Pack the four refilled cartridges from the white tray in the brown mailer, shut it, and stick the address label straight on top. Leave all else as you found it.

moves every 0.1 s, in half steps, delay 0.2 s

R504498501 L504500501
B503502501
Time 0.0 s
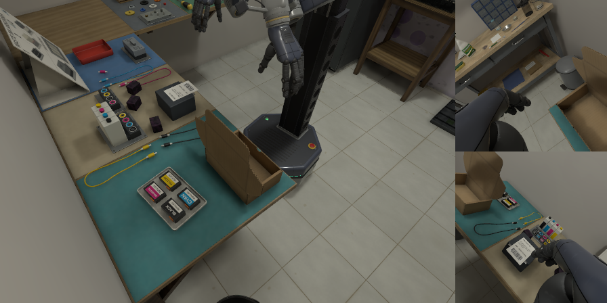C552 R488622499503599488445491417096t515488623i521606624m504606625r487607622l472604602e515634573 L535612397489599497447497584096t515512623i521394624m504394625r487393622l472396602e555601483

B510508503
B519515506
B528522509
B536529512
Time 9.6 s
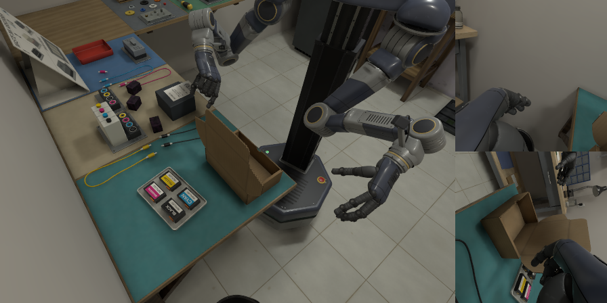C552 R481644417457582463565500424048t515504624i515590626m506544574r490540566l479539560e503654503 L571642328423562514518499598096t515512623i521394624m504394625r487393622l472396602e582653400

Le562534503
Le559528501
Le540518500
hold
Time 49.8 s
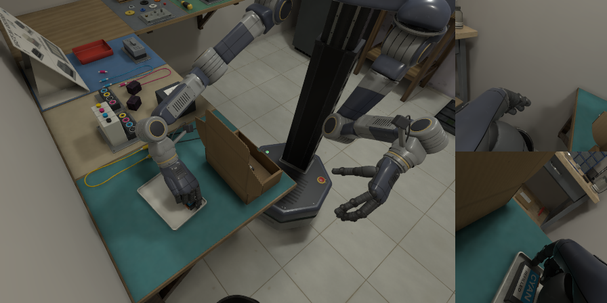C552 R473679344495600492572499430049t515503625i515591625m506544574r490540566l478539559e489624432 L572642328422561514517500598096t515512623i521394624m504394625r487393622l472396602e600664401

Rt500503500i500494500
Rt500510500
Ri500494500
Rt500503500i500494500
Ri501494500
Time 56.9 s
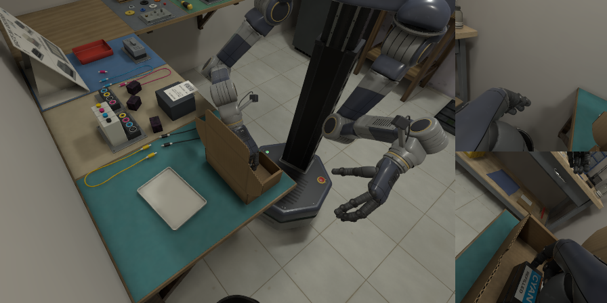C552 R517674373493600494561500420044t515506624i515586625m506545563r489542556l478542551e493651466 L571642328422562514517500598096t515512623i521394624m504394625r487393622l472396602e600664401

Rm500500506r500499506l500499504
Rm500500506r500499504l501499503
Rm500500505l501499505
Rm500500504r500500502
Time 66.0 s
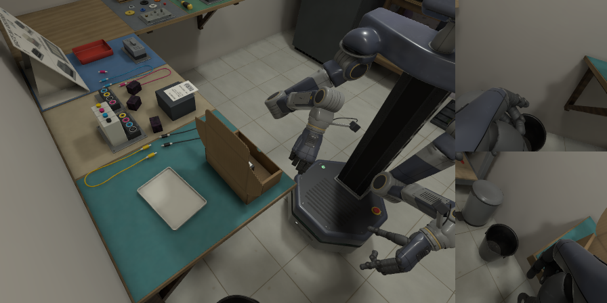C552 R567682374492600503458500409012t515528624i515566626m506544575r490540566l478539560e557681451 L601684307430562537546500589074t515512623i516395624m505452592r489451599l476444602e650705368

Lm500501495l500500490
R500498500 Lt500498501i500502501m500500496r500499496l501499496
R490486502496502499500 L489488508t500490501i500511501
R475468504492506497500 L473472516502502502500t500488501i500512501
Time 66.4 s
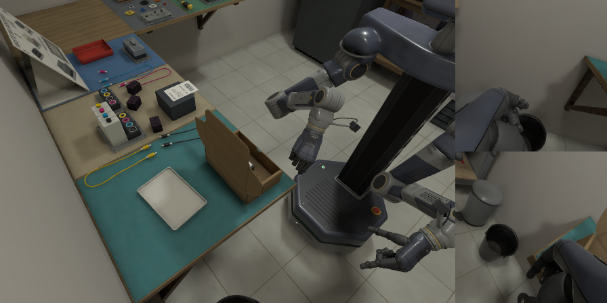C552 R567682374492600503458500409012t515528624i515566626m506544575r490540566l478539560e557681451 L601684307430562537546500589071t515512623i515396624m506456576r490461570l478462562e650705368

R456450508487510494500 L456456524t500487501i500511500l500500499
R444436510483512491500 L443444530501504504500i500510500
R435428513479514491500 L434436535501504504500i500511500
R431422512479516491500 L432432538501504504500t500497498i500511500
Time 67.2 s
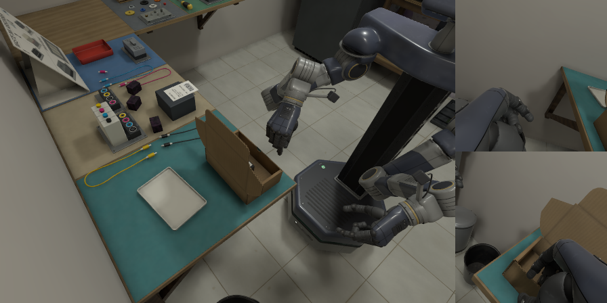C552 R545658376501598481442485420012t515528624i515566626m506544575r490540566l478539560e552674454 L578662318429558541550500586035t515491624i515425625m506456574r490460566l479461560e635696367

R431420512479516491500 L436436533501504506500t500490500i500503500
R434422510479516493500 L445444530i500501500
R440428509479516493500 L458456524502502502500t500495499i500509498m500500499r500500499l500500499
R448438510483514491500 L471468516501502504500t500499500i500501500m500500501l500501500
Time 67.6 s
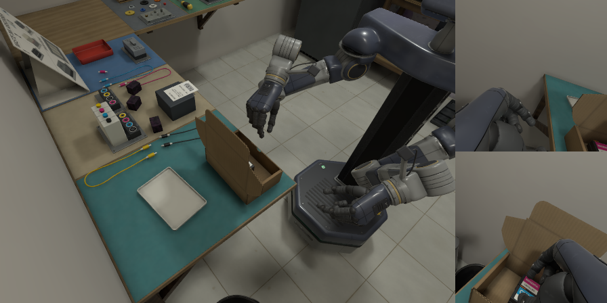C552 R529640378506594465431479431012t515528624i515566626m506544575r490540566l478539560e548666455 L563647326429555544553500585019t515478625i516432626m506456574r490460566l479461560e625686367

R461450506487510494500 L485482508t500495499i500504499m500500501l500501500
R473464504490506497500 Lt501485497i502512497m500500498r500500498l500500498
R486480502494504499500 Lt499500500i500499500m501500500r500500501l500499500
L504498501t499503501i499494501m500500501r500500501
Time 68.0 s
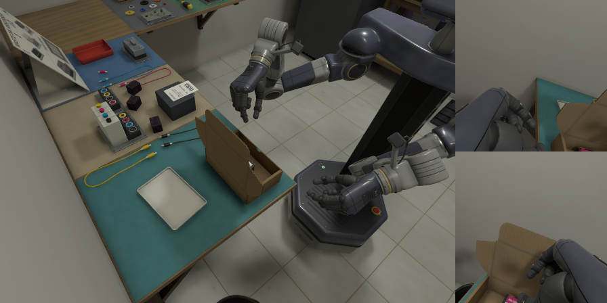C552 R518628380508588454424475440012t515528624i515566626m506544575r490540566l478539560e546659454 L557642329429553546554500584011t516473624i516437625m506456574r490460566l479461559e620681368

hold
hold
hold
hold
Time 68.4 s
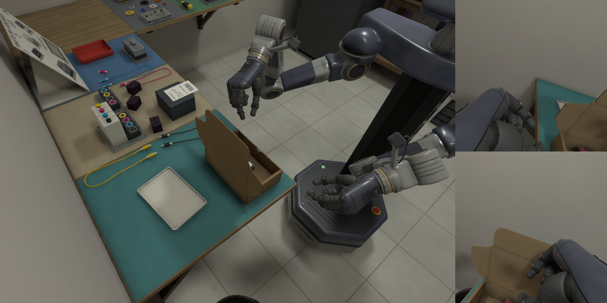C552 R517626380507587452423474441012t515528624i515566626m506544575r490540566l478539560e545658454 L557641329428553545554500584013t515473624i515435625m506456575r490460566l478460559e620681368

hold
R504500499
hold
R504498499
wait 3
Le509508479
Le520518461
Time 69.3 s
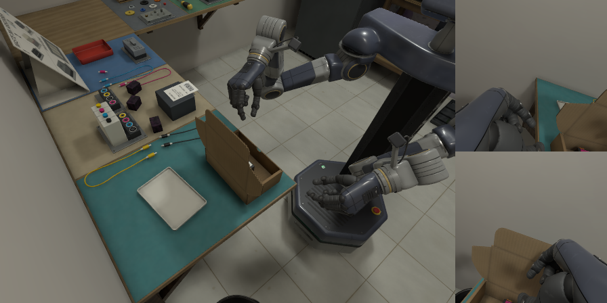C552 R517626379507587452423474441012t515528624i515566626m506544575r490540566l478539560e545658453 L557642329428553545554500584013t515473624i515435625m506456575r490460566l478460559e620681368

Le525518453
Le525516453
Le525512457
hold
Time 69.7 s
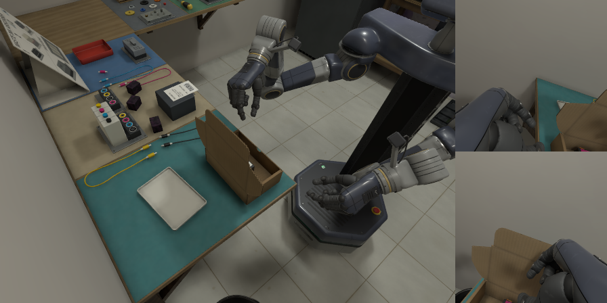C552 R517626379507587452423474441012t515528624i515566626m506544575r490540566l478539560e545658453 L557642329429553545554500584013t515473624i515435625m506456575r490460566l478460559e624684361

hold
hold
R497484492 L481498495500502500500t501498500i500499500
R493468481 L457496492502504500500t501494499i500503499m500500498r500500499
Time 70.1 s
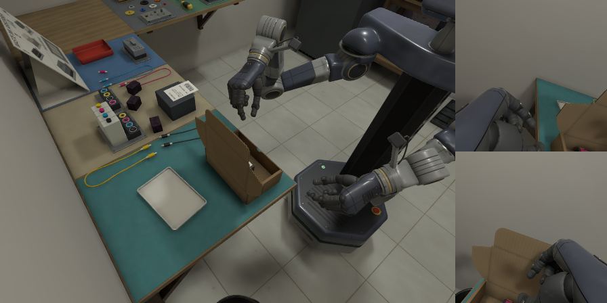C552 R517626379507587452423474441012t515528624i515566626m506544575r490540566l478539560e545658453 L557642329429553545554500584013t515473624i515435625m506456575r490460566l478460559e627685356

R490452470 L437494489502504502500t500499500i499500500m500500499r499500500
R485444463 L425494485501504504500t500497499i500502500
R474448458 L423492485501506504500t500494498i501505499m500500498r500500498l501500498
R464458454e498444469 L429492486502506502500t500502501i500499501m500500501r501500500l501501500
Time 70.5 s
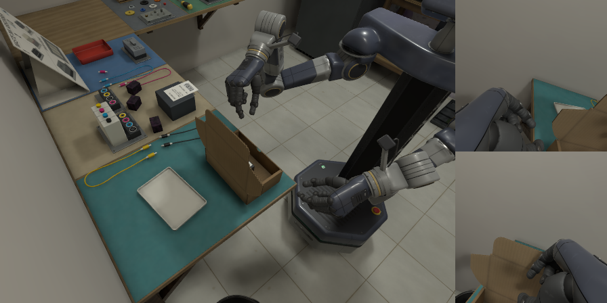C552 R515620376508587452423474441012t515528624i515566626m506544575r490540566l478539560e544651450 L548641328430553548556500583008t515469624i515436624m506456574r490460566l478460559e625682355

R458478455e502460476 L443492490502502502500m500500501
R457496463 L461494492502500502500r500500501l500500501
R465504475 L482496497t500502500
R476506482 L496498499500500502500
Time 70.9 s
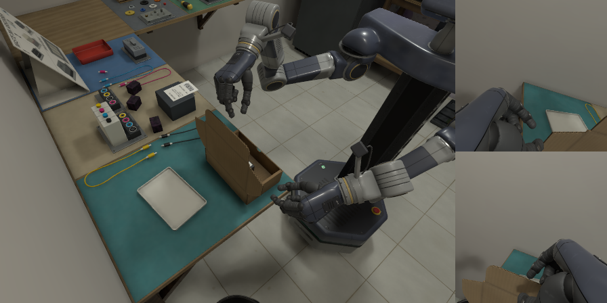C552 R508612366508588452423475441012t515528624i515566626m506544575r490540566l478539560e544639444 L533640325431551551559499581009t515470624i516436625m506456574r491460565l479461559e620675353

R489502490
hold
hold
hold
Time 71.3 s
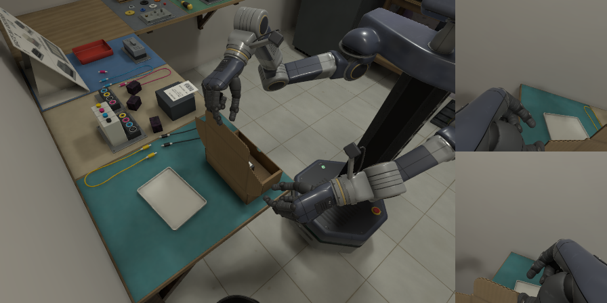C552 R501613362508588452423474441012t515528624i515566626m506544575r490540566l478539560e544637441 L530639324431550552560500580011t515472624i515435626m506456574r490460566l479461559e619674353

R504512501t500503500i500497499
R506526503t500505499i501494498m500500499r500500499l501500499
R506534503t500502500i500498500
R504532503t500504499i500496499
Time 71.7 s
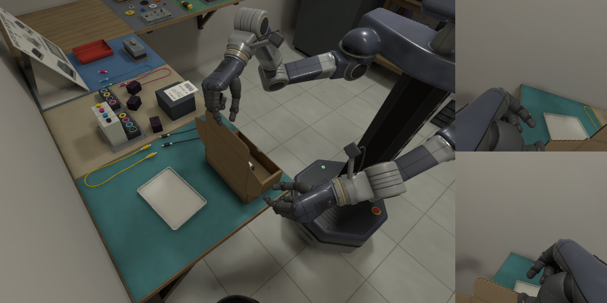C552 R502614362507587452423474441011t515528624i515566626m506544575r490540566l478539560e544639441 L530639324431550552559500580011t515472624i515435626m506456574r490460566l479461559e619674353

R504528503t501511497i502489497m500500497r500500497l500500498
R504522503t500498500i500501500m500500501r500500501l500500501 L504498499
R504512503t500501500i500499500m500500501r500501500l500501500
Rt499493502i498507502m500500502r500500502l500500501
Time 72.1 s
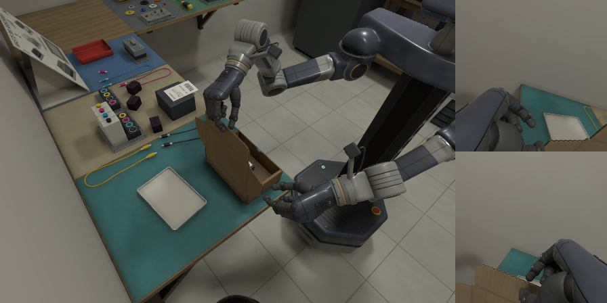C552 R502621362507587452423474441001t516535623i516558624m506543573r490540565l479539559e544645443 L530639324431550552559500580011t515472624i515435626m506456574r490460566l479461559e619674353

hold
Rt500501501i500500501
Rt500505500i500497500
Rt500505500i500496500
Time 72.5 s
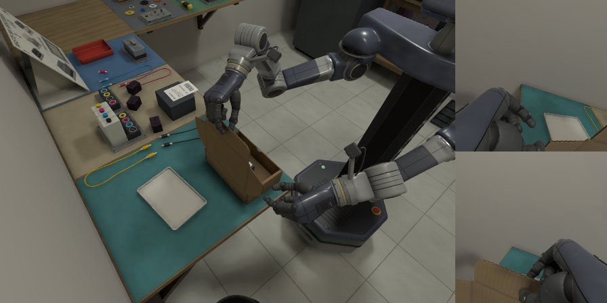C552 R502623363507587452423474441006t515531624i515562625m506543574r490540566l479539559e544647443 L530639324431550552559500580011t515472624i515435626m506456574r490460566l479461559e619674353

Rt500505500i501496500
Rt500504500i501496500
Rt500504500i501496500
Rt500504500i500496500
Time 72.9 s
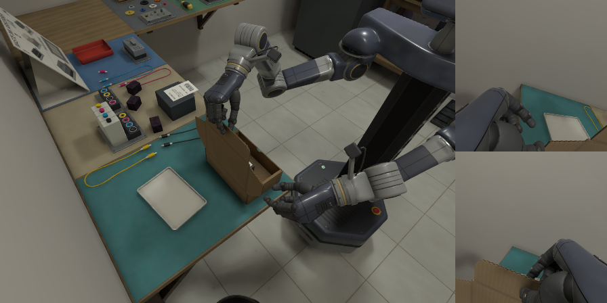C552 R502623363507587452423474441000t515536624i516558625m506543574r490540566l479539559e544647443 L530639324431550552559500580011t515472624i515435626m506456574r490460566l479461559e619674353

Rt500502500i500495500
Rt500504498i500495498r500500499
Rt501512495i502488494m500500497r500500497l500501498
Rt502520492i504482491l501500497
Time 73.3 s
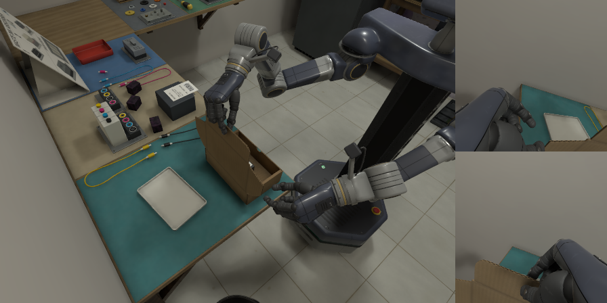C552 R502623363507587452423474441000t515539625i516555626m506543574r490540566l479539559e544647443 L530639324431550552559500580011t515472624i515435626m506456574r490460566l479461559e619674353

R504498501500502502500t502520491i504481491m500500497r500500497l501501497
Rt502519492m500500497r500500497l501501498
R504496501500500500500m500500497r500500497l500500498
Rm500500497r500500497l500500498
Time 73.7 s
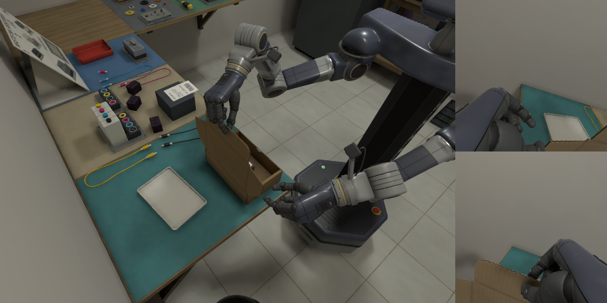C552 R502623362507588452423474442000t516541624i516553625m506544571r490540563l479539557e544647443 L530639324431550552559500580011t515472624i515435626m506456574r490460566l479461559e619674353

Rm500500497r500500497l500500498
hold
R502498500m500500497r500501498l500501498
hold
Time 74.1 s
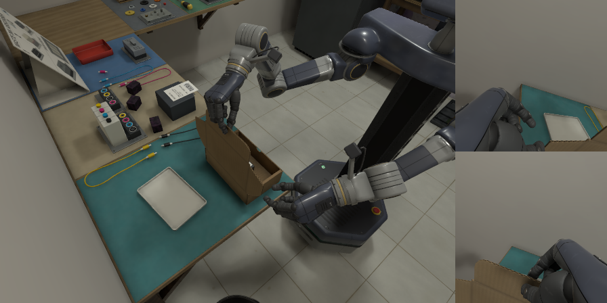C552 R502623363507588452423474442000t516541624i516554625m507544567r490540559l479540554e544647443 L530639324431550552559500580011t515472624i515435626m506456574r490460566l479461559e619674353

Rm500500497r500501498l500501498
R502496500
hold
Rm500501499r499502499
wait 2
R507500505497500508500
R513500510492500513500
R518502513485500518500
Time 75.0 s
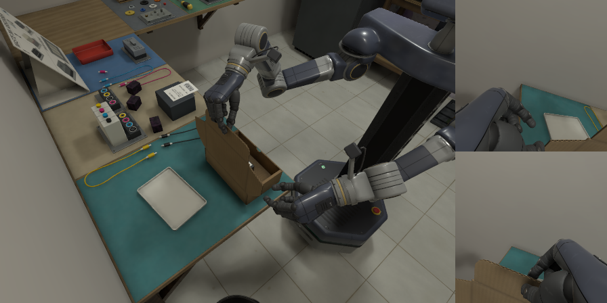C552 R502623362507588452423474442000t516541624i516554625m507545563r490543556l478541551e544647443 L530639324431550552559500580011t515472624i515435626m506456574r490460566l479461559e619674353

R522502515483500522500e508554527
R524506518482500524500
R524508518480500525500
R522510515480500525500
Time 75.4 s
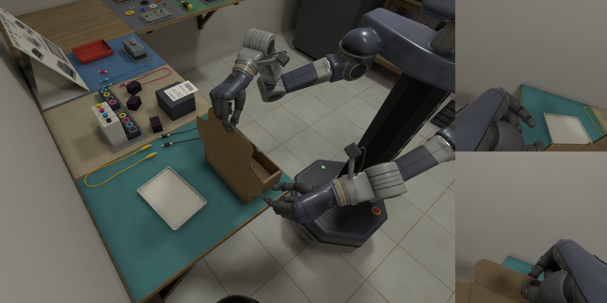C552 R505623365496583444427459445000t516541624i516554625m507545563r490543556l478541551e546656448 L530639324431550552560500580011t515472624i515435626m506456574r490460566l479461559e619674353

R520514513482500526500
R517516511482500526500t500518493
R515520510482500524500
R513524508482500524500
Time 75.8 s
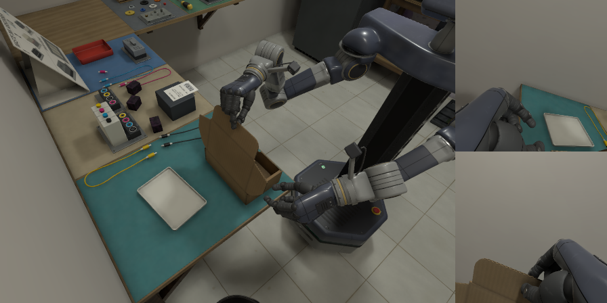C552 R509625368480571433437438453000t516542623i516554625m507545563r490543556l478541551e551671453 L530639324431550552560500580011t515472624i515435626m506456574r490460566l479461559e619674353

R511526508482500526500t500515493
R507532505482500526500
R506538503484500524500
R502542500487500520500t499513494i504478490
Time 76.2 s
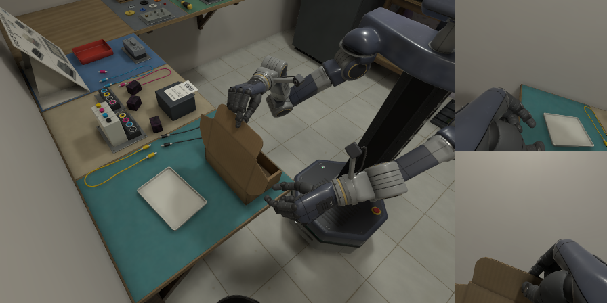C552 R512626370468555423451421463000t516544623i516556625m507545563r490543556l478541551e560685456 L530639324430550552560500580011t515472624i515435626m506456574r490460566l479461559e619674353

R498546500488500514500t498511496
R494550497495500507500t501514494i504477490
R493550493t501510496i502482493
R495534493502498498500t501505498i500495499
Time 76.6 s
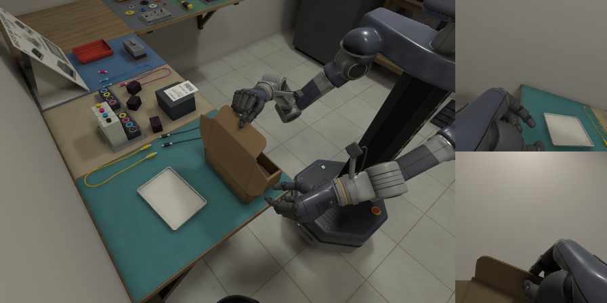C552 R514630371459539417466410475000t516546622i517558626m507545563r490543556l478541551e571696459 L531639324430550552560500580011t515472624i515435626m506456574r490460566l479461559e619674353

Rt500501499i499501500
Rt501501499i500503500
R498510498502500498500t501499499i500502499
R498508498t501497499i500501499
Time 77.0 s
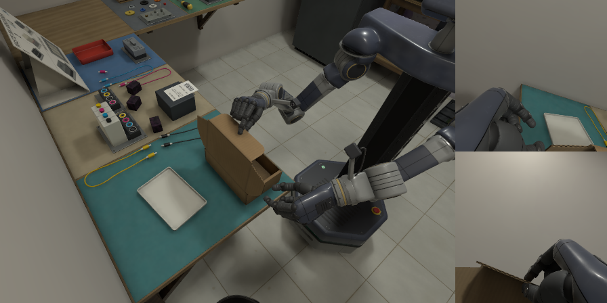C552 R513636371459537417467409475000t516543623i517560626m507545563r490543556l478541551e575699460 L530639324430550552559500580011t515472624i515435626m506456574r490460566l479461559e619674353

Rt500497500
hold
Ri500496499
Ri500495499
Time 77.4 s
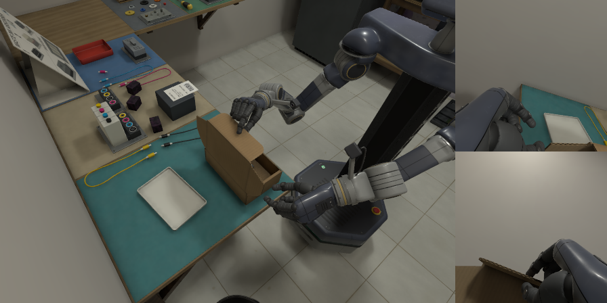C552 R513636371459537417467409475000t517542622i517566626m507545563r490543556l478541551e575699460 L530639324430550552559500580011t515472624i515435626m506456574r490460566l479461559e619674353

Ri500494499
hold
Ri500493499
R500506498t499493501i499497499m500499503r500499502l500499501
R511506508t499489502i499499499m500499507r500499504l501497503
R523506520i499498498l501498505
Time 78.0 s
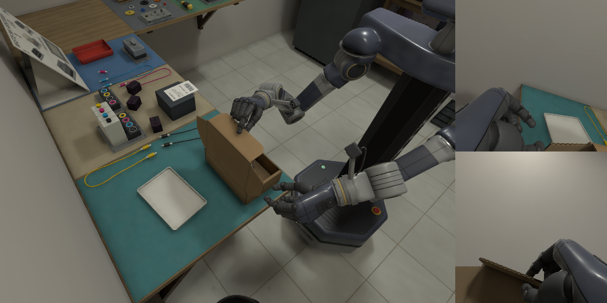C552 R513636371459537417467409475000t516541622i516565626m507545563r490543556l478541551e575699460 L530639324430550552559500580011t515472624i515435626m506456574r490460566l479461559e619674353

R526504532501500492500m500500503r500499506
R516502541502498484500t500497500m500500502
R495496546504496476500t500498500i500496499m500500502r500499505l500500502
R479494547504496470500r500500502e468478522
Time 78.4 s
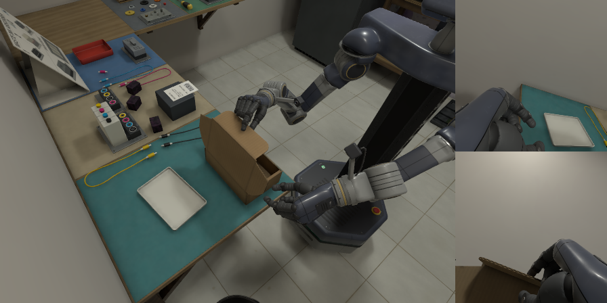C552 R517637375460538417465410475010t515530624i515566625m507544569r490541561l479539556e578701461 L530639324431550552559500580011t515472624i515435626m506456574r490460566l479461559e619674353

R471492548503498466500i500496499m499500502r500500502l500500502e462472525
R470492550503498464500m499500502
R470492550504496462500m500500502l501500502
R470492550503496464500i500496500m500500502
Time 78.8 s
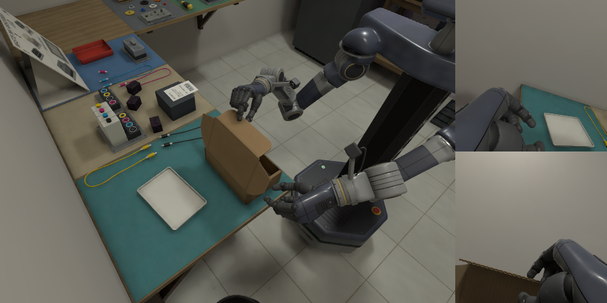C552 R513636386473549417445421472011t515529624i515565625m506543572r490540566l478539558e572696467 L530639324430550552559500580011t515472624i515435626m506456574r490460566l479461559e619674353

R470492550503496464500
R468492550503496464500
R467494548503498464500
R464494541503498466500i500502500
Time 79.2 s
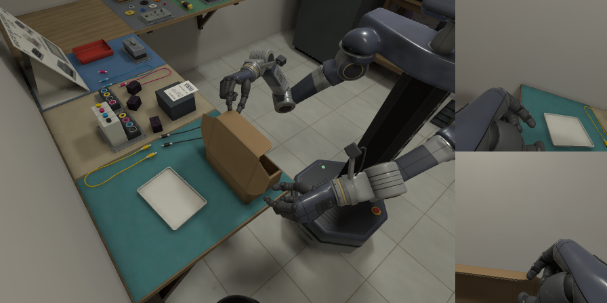C552 R506635398490556418426440468009t515529624i515563625m506543574r490540566l479539560e564688472 L530639324430550552559500580011t515472624i515435626m506456574r490460566l479461559e619674353

R457498530503498466500
R447500518501498466500i500503500
R438506509501498464500
R435510502501498464500
